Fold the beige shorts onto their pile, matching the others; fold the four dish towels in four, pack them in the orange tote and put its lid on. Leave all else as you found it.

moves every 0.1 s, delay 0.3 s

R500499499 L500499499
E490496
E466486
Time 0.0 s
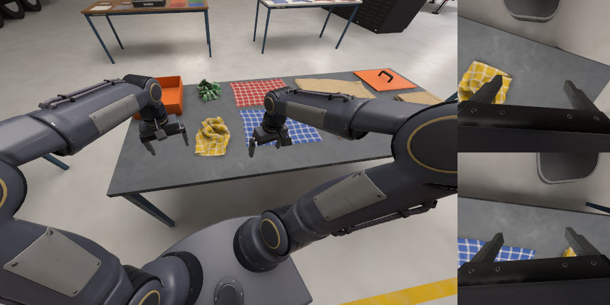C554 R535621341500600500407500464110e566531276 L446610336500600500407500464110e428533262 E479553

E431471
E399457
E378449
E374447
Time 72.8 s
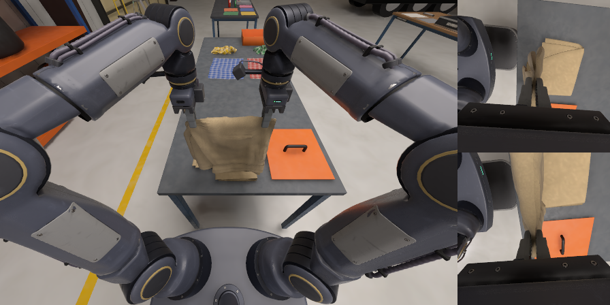C552 R526577338500600500500500600008e558529267 L472577338500600500500500600006e431530270 E500552

hold
hold
hold
hold
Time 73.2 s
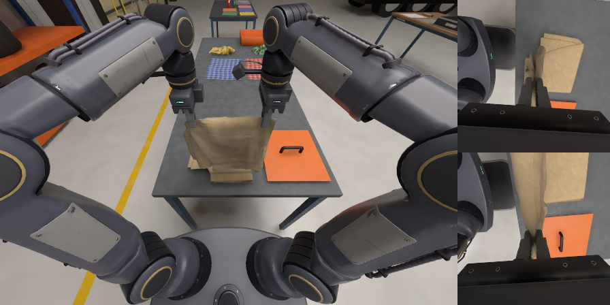C552 R526577338500600500500500600008e560529268 L472577338500600500500500600006e433530271 E500552

hold
hold
hold
hold
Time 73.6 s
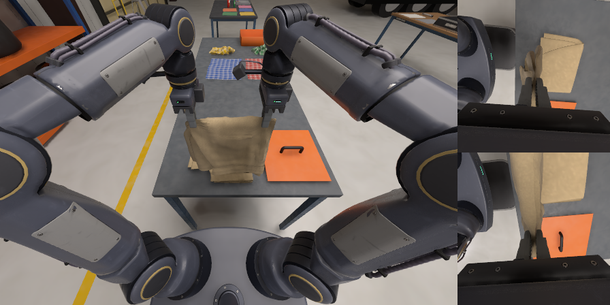C552 R527577338500600500500500600008e560529268 L472577338500600500500500600006e433530271 E500552

hold
hold
hold
hold
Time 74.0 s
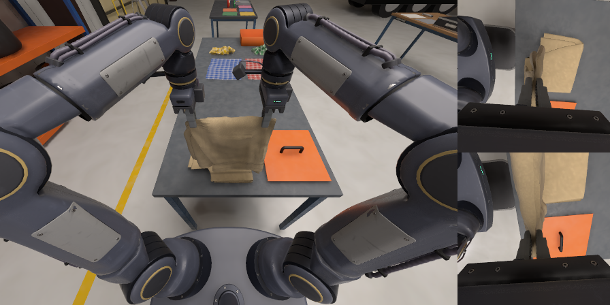C552 R527577338500600500500500600008e560529268 L472577338500600500500500600006e434530271 E500552

hold
hold
hold
hold
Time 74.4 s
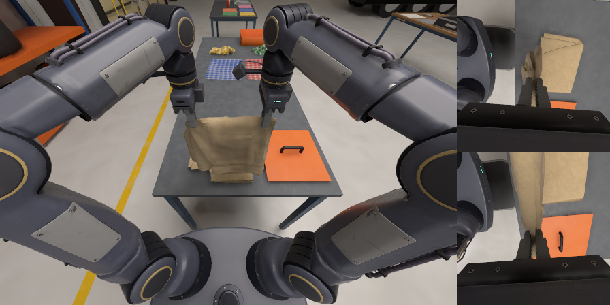C552 R527577338500600500500500600008e560529268 L472577338500600500500500600006e434530271 E500552

hold
hold
hold
hold
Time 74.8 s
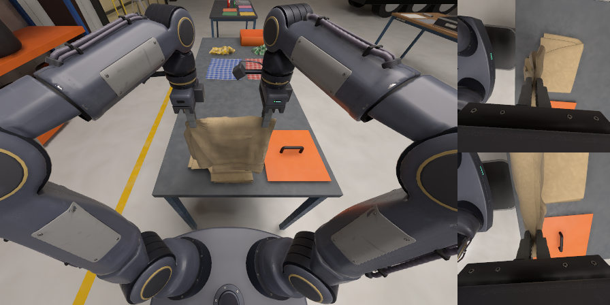C552 R527577338500600500500500600008e560529268 L472577338500600500500500600006e434530271 E500552

hold
hold
hold
hold
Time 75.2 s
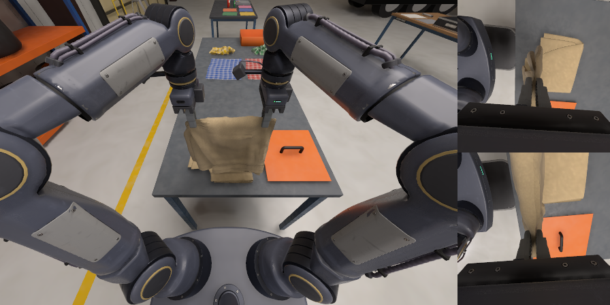C552 R527577338500600500500500600008e560529268 L472577338500600500500500600006e434530271 E500552

hold
hold
hold
hold
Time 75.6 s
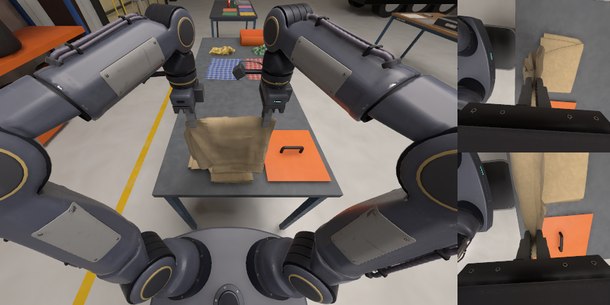C552 R527577338500600500500500600008e560529268 L472577338500600500500500600006e434530271 E500552

hold
hold
hold
hold
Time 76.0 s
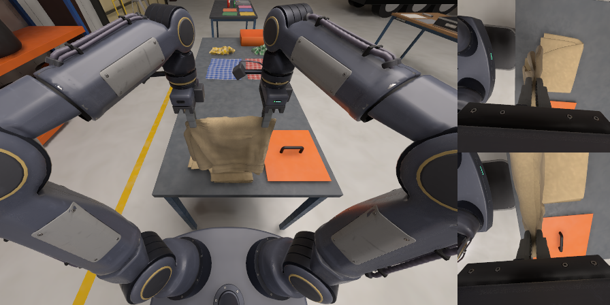C552 R527577338500600500500500600008e560529268 L472577338500600500500500600006e434530271 E500552

hold
hold
hold
hold
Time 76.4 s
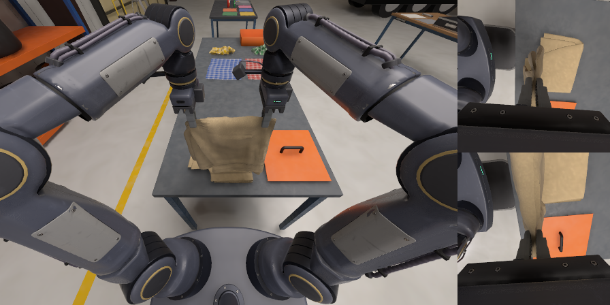C552 R527577338500600500500500600008e560529268 L472577338500600500500500600006e434530271 E500552

hold
hold
hold
R491507490 L491507490
R482514482 L482514482
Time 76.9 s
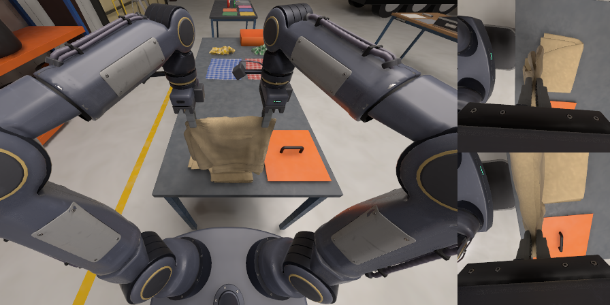C552 R527577338500600500500500600008e560529268 L472577338500600500500500600006e434530271 E500552

R479517480 L479517480
R483516485 L482516485
R488517490 L487517491
R492517494 L492516495
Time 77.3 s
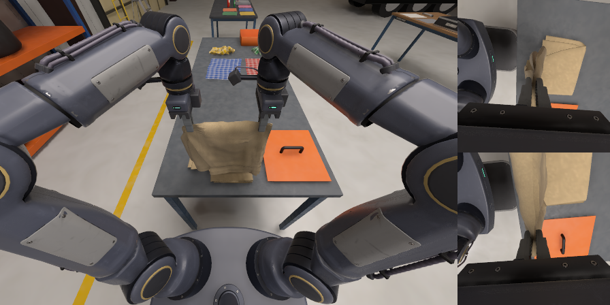C552 R523580334500600499500501600008e561529266 L469580334500600500500500600006e430530267 E500552

R497517499 L497517499
R499517504 L499517504
R501517509 L500517509
R501517511 L500517511
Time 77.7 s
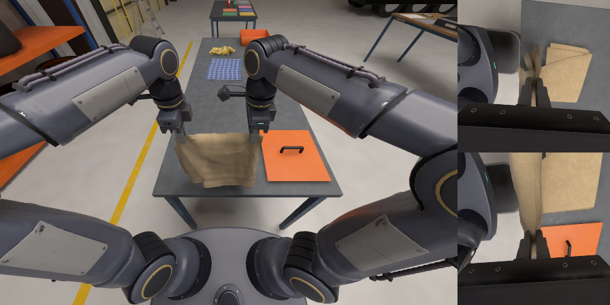C552 R518588330500600500500500600008e561529265 L463588330500600500500500600006e426531262 E500552

R500515512 L500515511
R500515512500499500500 L500515511
R500514512 L500514513499500500500
R500513512499500500500 L500513513
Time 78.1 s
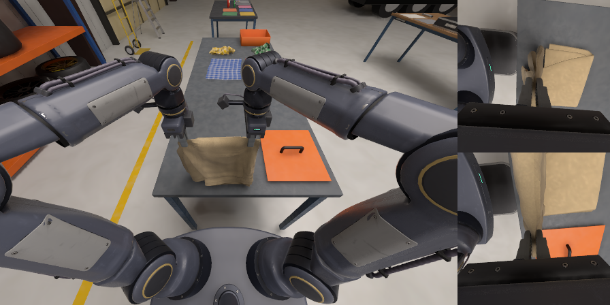C552 R517595334500600499500501600008e559529268 L463595334500600500500500600006e427531264 E500552

R500512513499500500500 L500513514499500500500
R500513514499500500500 L500513514499499500500
R501513515 L501512514499499500500
R501512515499500500500 L500512514499500500500
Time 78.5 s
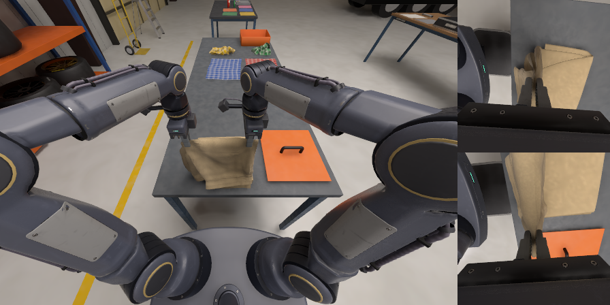C552 R517601339500600499500501600008e555530273 L463601339500600498500502600006e430531270 E500552

R500512515 L500512515499500500500
R500513515499499500500 L500513515499500500500
R500513515499499500500 L500513515499500500500
R501513515499500500500 L500513515499500500500
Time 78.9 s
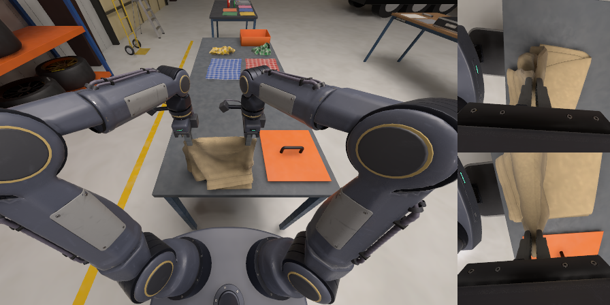C552 R517607346500600497500503600008e551531279 L463607345500600497500503600006e433532277 E500552

R500513514499500500500 L501513515499500500500
R500514514498500500500 L500514515498500500500
R500514515497500500500 L500515515498500500500
R501514515 L500514515498499500500
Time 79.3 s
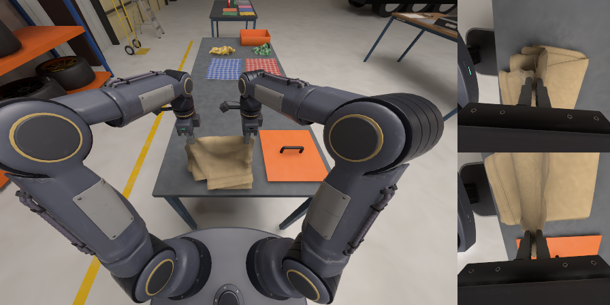C552 R517613352500600495500505600008e548534285 L463613352500600495500505600006e436534284 E500552

R501514515498500500500 L500514515498499500500
R500514515498500500500 L500514515498500500500
R500515515498499500500 L500515515498500500500
R500515515498499500500 L500515515498500500500
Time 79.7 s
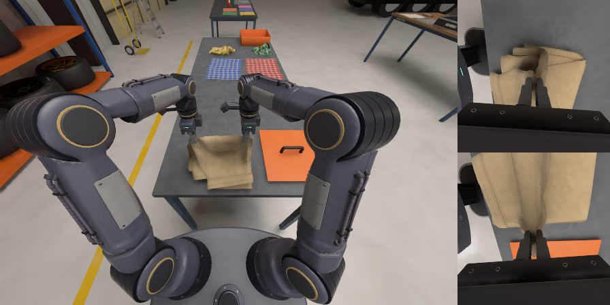C552 R517619359500600492500508600008e544538293 L463619359500600492500508600006e439538292 E500552

R500514515498500500500 L501514515498500500500
R501514515497500500500 L500514515498500500500
R501514515 L500514514498500500500
R501514515498500500500 L500514515498500500500
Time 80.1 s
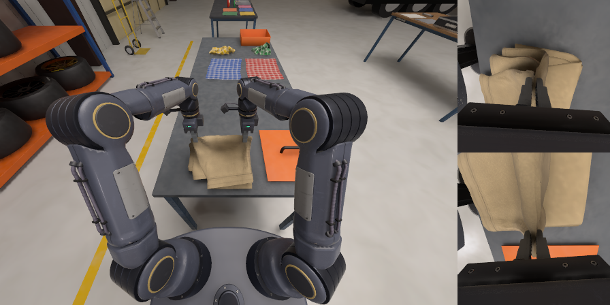C552 R517625365500599488500512599008e541543301 L463625365500599488500512599006e441543301 E500552

R500513514498500500500 L500513515498500500500
R500513514497500500500 L500513514498500500500
R500513514 L501513514497500500500
R500513514498500500500 L500512514
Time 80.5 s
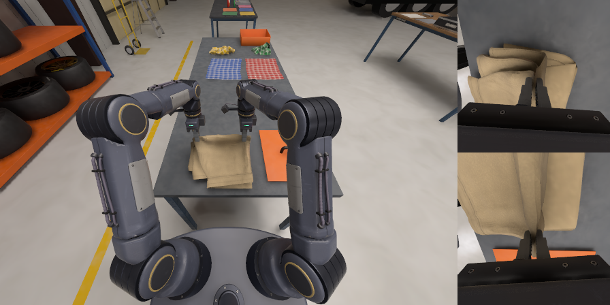C552 R517632372500599485500515599008e539550309 L463632372500599485500515599006e444549308 E500552

R500512514498500500500 L500512514498500500500
R501512514497500500500 L500512513498500500500
R501511514 L500512513498500500500
R501512514498500500500 L500511514498500500500
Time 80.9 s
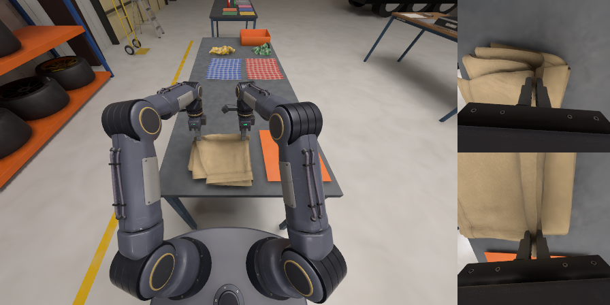C552 R517637378500598482500518598008e537558316 L463637378500598481500519598006e446556316 E500552

R500511513498500500500 L500511514498500501500
R500511512498500500500 L500511513498500501500
R500507507 L500507507
hold
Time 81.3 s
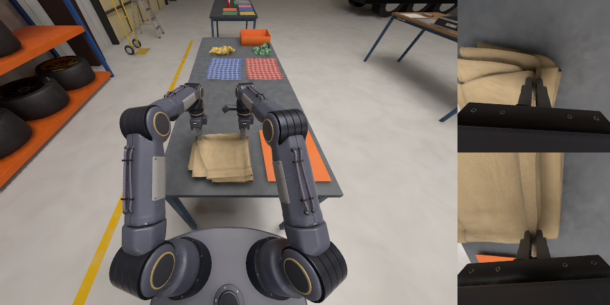C552 R517642384500598478500522598008e535568322 L463642384500598478500522598006e448565322 E500552

hold
hold
R501500500500500500516 L500500500500500500518
hold
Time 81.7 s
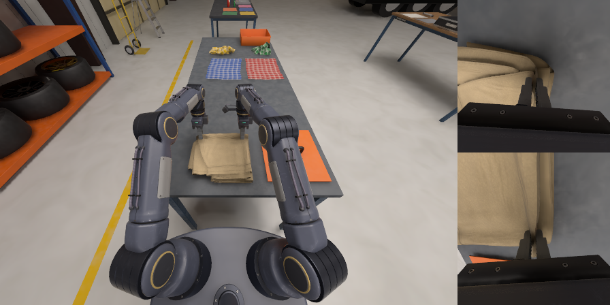C552 R517646388500597476500524597008e534575326 L463646388500597476500524597007e449571326 E500552

hold
hold
R500499498
hold
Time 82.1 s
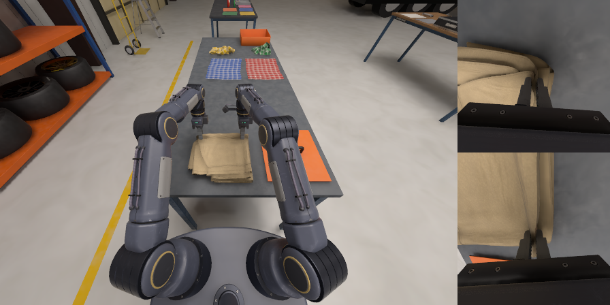C552 R517646388500597476500524597008e535576326 L463646388500597476500524597015e449572326 E500552

hold
hold
hold
hold
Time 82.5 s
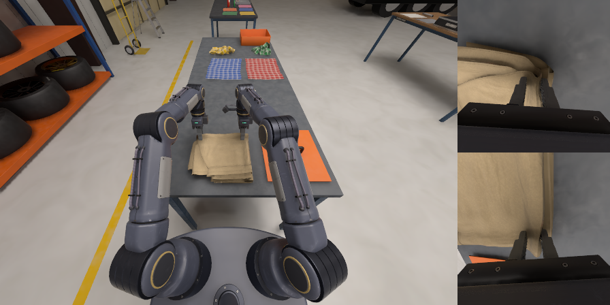C552 R517646388500597476500524597024e535575326 L463646388500597476500524597025e449572326 E500552

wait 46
R500497505503500500500 L501497505503499500500
R500495511506499501500 L501495511506499500500
R500493513507499501500 L501493513507500500500
R501492513507500500500 L500492513507500500500
R501491513508500500500 L500491513507500500500
R500490513508500500500 L500490513508500500500
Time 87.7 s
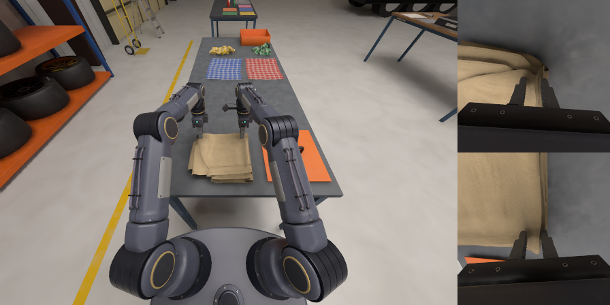C552 R517645391500598481499519598024e534575326 L463645391500598481499519598025e450572326 E500552

R500488511507500500500 L500488511508500500500
R500486508507500500500 L500485509507500500500
R501477504506500500500 L500477504505500500500
R501469499504500500500 L500469499504500500500
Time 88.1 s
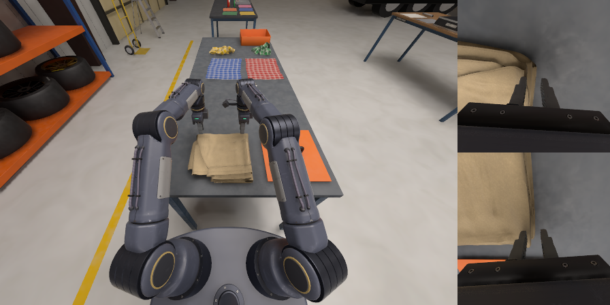C552 R517641397500600491499509600024e535574325 L463641397500600491500509600025e450570326 E500552

R500466496503500500500 L500465496503500500500
R500468494502499500526 L501468495502499500525
R501478493501495500500 L500478493501495500500
R502486492500490500500 L499486492501490500500
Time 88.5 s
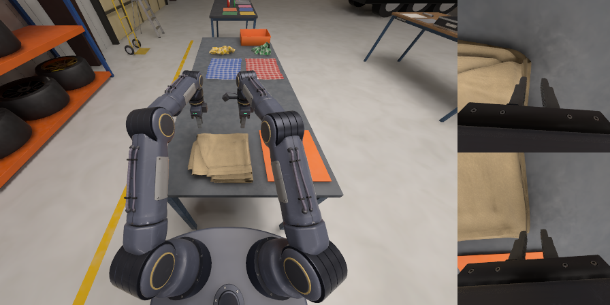C552 R517631398500600498499502600024e535569323 L463631398500600498500502600025e449566323 E500552

R504490490500487500500 L497491490500487500500
R506491488500487500500 L496491489500487500500
R509491486500487500500 L495492486500487500500
R511492485500487500500 L494492485500487500500e499486488
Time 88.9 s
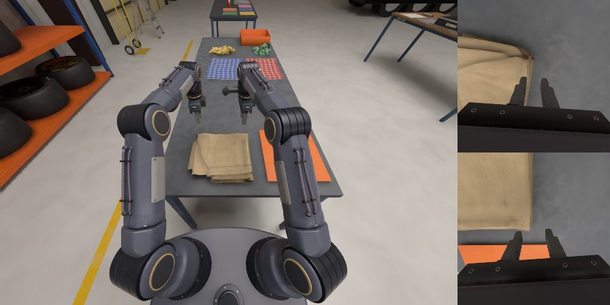C552 R518623396500600500490500599048e536564320 L463623396500600500490500600031e449560319 E500552

R514493483500487500500 L492493483500487500500
R515494482500487500500 L491493482500486500500
R517494480500487500500 L489494479500486500500
R519494478500486500500 L488494478500487500500
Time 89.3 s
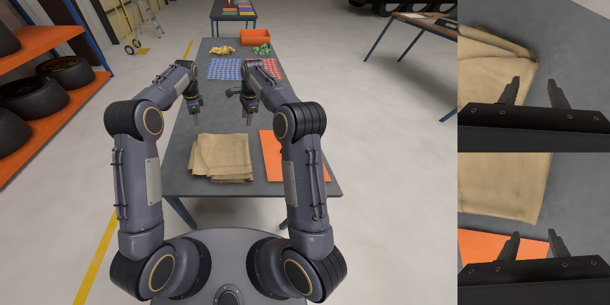C552 R521620391500600500471500596050e539557315 L460620391500600500472500596050e448555314 E500552

R522494476500486500500 L487494476500487500500
R522495475500487500500 L486494475500487500500
R525495474500487500500 L484495473500487500500
R527495472500487500500 L483496472500487500500
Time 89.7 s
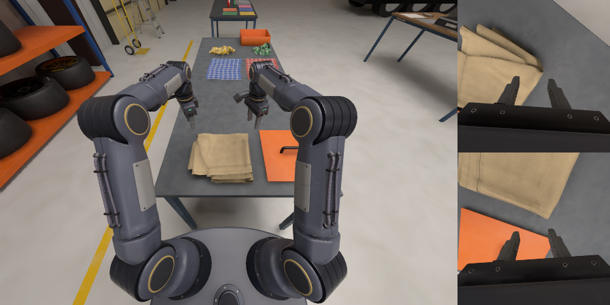C552 R529618383500600500453500588050e546548308 L456618383500600500454500589050e445547307 E500552

R528496470500487500500 L483496470500487500500
R529497469500487500500 L482496469499487500500
R531497467499488500500 L480497467499487500500
R534497466499487500500 L478498466500487500500
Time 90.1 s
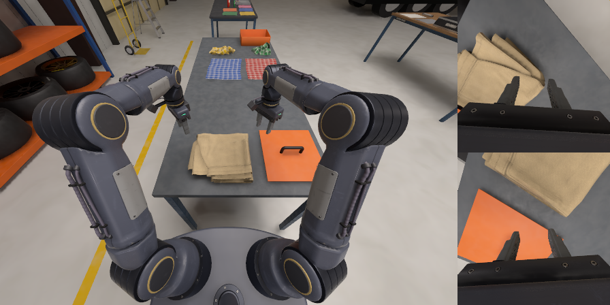C552 R539616372500600500437500578050e554541298 L449616372501600500438500578050e440540297 E500552

R535497464500487500500 L477498463500487500500
R536498463500487499500 L477497463500487500500
R537499461500487499500 L476498461500487500500
R536499462499488500500 L477499462500488500500
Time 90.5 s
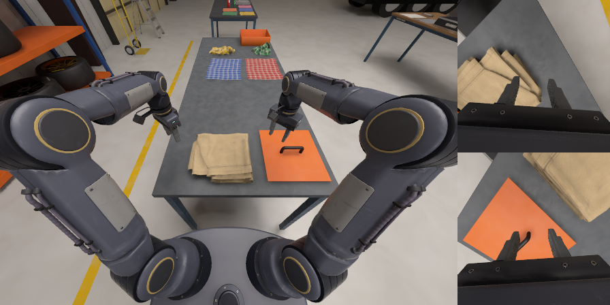C552 R552615359499600500424500565050e564535286 L440615359501600500424500565050e435535285 E500552

R523499476500493500500 L485499475499492500500
R510499491500497500500
R501500500
hold
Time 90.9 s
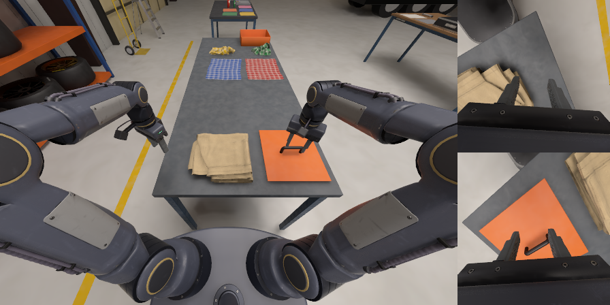C552 R567615344500600500414500551050e573532271 L431615344501600501414500551050e428532271 E500552

hold
hold
B499498500
B498492500
